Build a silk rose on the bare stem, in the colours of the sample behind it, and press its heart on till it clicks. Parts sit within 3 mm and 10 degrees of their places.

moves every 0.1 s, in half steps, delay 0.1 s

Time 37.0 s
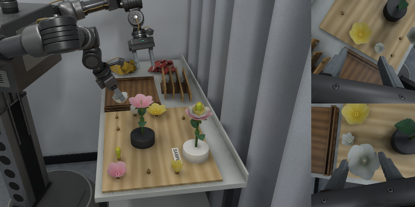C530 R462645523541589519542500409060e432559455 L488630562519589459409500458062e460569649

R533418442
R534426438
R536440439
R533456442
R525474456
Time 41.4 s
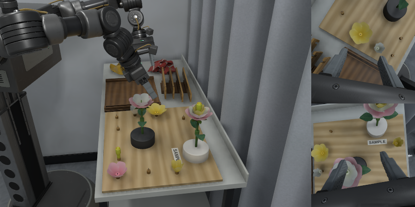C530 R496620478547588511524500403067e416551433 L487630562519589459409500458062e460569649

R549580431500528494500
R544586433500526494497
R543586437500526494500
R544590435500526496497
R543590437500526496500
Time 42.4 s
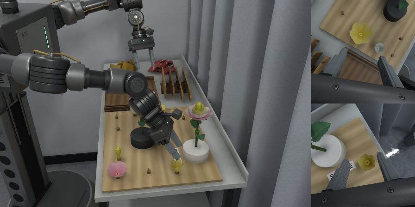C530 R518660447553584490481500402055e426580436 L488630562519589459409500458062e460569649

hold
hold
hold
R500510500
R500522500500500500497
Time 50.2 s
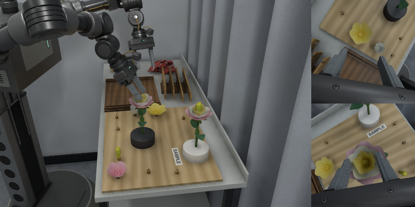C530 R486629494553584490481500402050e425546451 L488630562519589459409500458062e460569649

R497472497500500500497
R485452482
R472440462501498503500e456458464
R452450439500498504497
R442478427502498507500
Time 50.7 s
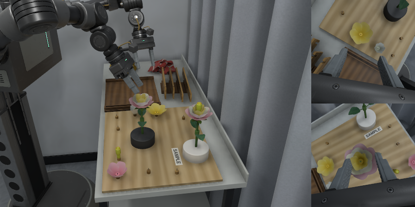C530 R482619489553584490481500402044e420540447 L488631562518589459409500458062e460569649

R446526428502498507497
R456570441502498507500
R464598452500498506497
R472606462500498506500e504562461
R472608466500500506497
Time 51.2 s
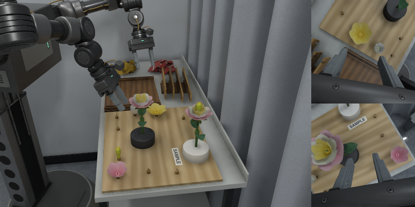C530 R470632473548587492483500401038e411546430 L488630561519589459409500458062e460569649

R471604468500498504500
R475600471500498504500
R481590476
R490566486501500503500
R495544496
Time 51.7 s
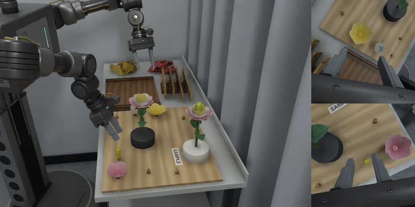C530 R464657466545589492484500401035e413564422 L488630561519589459409500458062e460569649

R499520502
hold
R500498500
hold
hold
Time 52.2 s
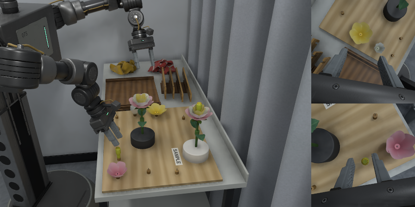C530 R464661466544589493484500401035e413568421 L488630562519589459409500458062e460569649

hold
R500510500e503500503
R500522500500500500497
R500534500
R500540500501500498494
R500538500
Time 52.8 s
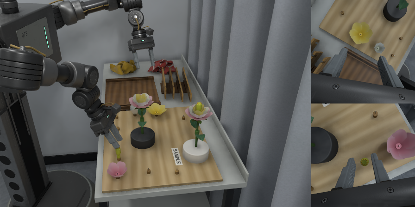C530 R464665466544589493484500401032e414570422 L488630562519589459409500458062e460569649

R500528500
R500512500
hold
hold
R500500500500500500471
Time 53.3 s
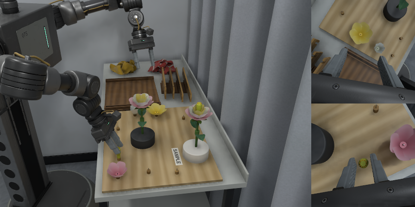C530 R464671466545589493484500401029e414576421 L488630562519589459409500458062e460569649

hold
hold
hold
hold
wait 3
R500490500
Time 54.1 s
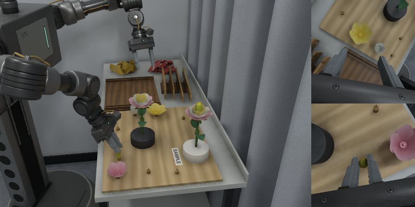C530 R464671466545589493484500401017e415576421 L488630562519589459409500458062e460569649

R499476502
R504454508
R508438514
R513416522e504434523
R516402525e500418528
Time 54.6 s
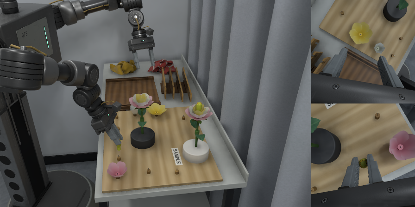C530 R465661467545589493484501401017e414570422 L488630561519589459409500458062e460569649

R517392528
R517392530
R518392532
R522392534
R527398542
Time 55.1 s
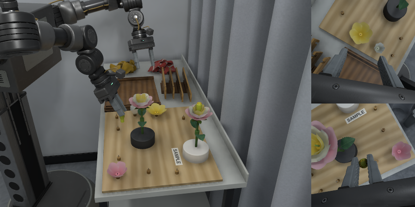C530 R470633475545589493484500401017e413550429 L488630562519589459409500458062e460569649

R532408551e503440555
R539438562e518456566
R543466567
R537490555
R525498535
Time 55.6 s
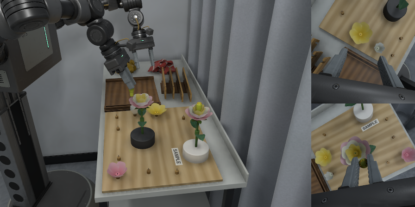C530 R479616490545589493484500401017e416537444 L488630562519589459409500458062e460569649

R510500514
R500498504
hold
R500500500
hold
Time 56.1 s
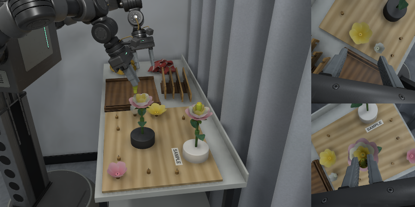C530 R481616493545589493484500401017e418537449 L487630561519589459409500458062e460569649

R508502501
R516502502
R522512504
R524524505
R518528504
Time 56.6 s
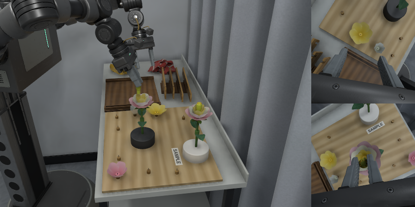C530 R484618493545589493484500401017e420539450 L488630562519589459409500458062e460569649

R508524501
R500518500
R496514499
R498512499
R500514500
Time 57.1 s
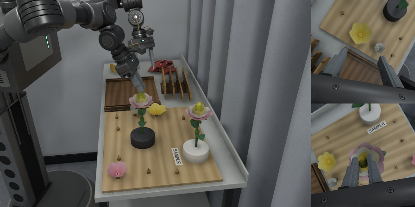C530 R486623494545589493484500401017e423542451 L488630562519589459409500458062e460569649

R500516500
R500516500
hold
hold
hold
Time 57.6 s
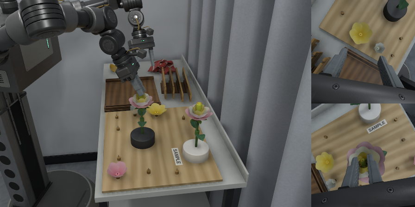C530 R486627493545589493484500401017e424545450 L488630562519589459409500458062e460569649

hold
R500506500
R500512500
R502516501
R503520499
R504526500
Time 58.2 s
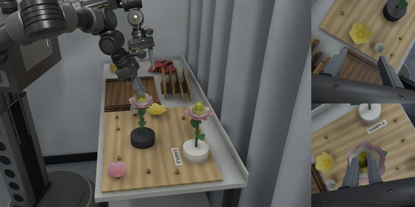C530 R486627494546589493484500401017e424545450 L487630562519589459409500458062e460569649

R504530500
R505530498
hold
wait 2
R503520499
R501514498
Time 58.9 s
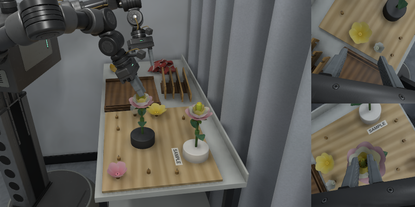C530 R486628494547588493484500401017e424546450 L487630562519589459409500458062e460569649

R500506500
R498500499
hold
hold
hold
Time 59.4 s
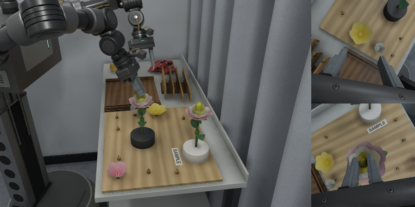C530 R486628494545589493484500401017e424545450 L488630562519589459409500458062e460569649

hold
R498500499499500502509
R498498499
R498496499
R500494500500500500509
R500492500500500500509e495488502
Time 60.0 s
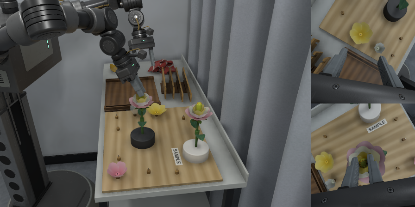C530 R486628494544589493484500401018e424545450 L488630562519589459409500458062e460569649

R500490500501500498509
R500490500501500498509
R498492499500500500509
hold
hold
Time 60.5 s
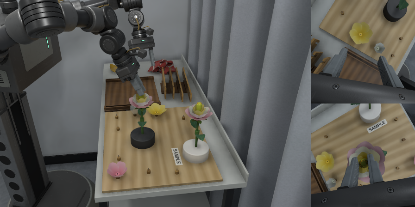C530 R486626494544589493485500401019e423544451 L488630562519589459409500458062e460569649

R498498499499500497510
hold
R498500499500500500500
hold
R500500500
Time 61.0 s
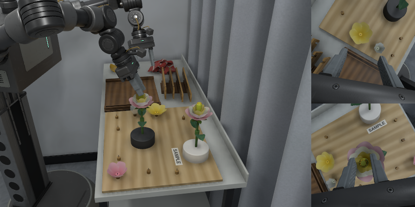C530 R486626493545589493484500401029e423544451 L488630562519589459409500458062e460569649

R499490502
R497478501500500500505
R486460503
R473448505500500500519
R450442509
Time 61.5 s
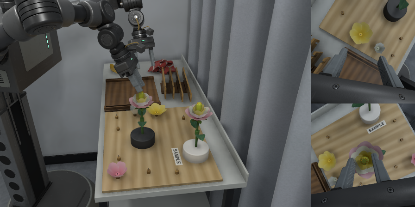C530 R484620494545589493485500401041e422541451 L488630562519589459409500458062e460569649

R430444510500500500509
R427450511e458446497
R437458508500500500504e455440507
R455470507e465454508
R473482505e479474505
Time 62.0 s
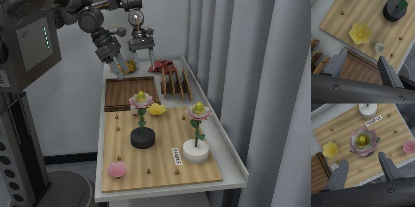C530 R469608496546589493485500401060e412528449 L488630562519589459409500458062e460569649

R489494502
hold
R500500500
hold
hold
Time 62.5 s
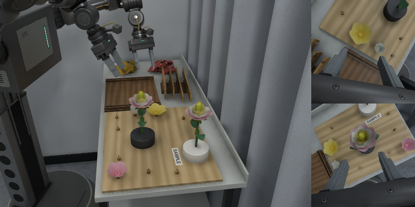C530 R466606497545589493485500401060e409525450 L488630561519589459409500458062e460569649

hold
hold
hold
hold
hold
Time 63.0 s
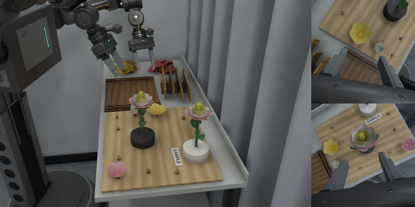C530 R466606497545589493485500401060e409525450 L488630562519589459409500458062e460569649

hold
hold
hold
hold
hold
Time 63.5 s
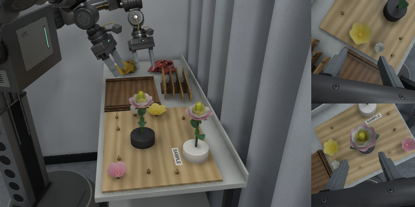C530 R466606497545589493485500401060e409525450 L488630562519589459409500458062e460569649

done
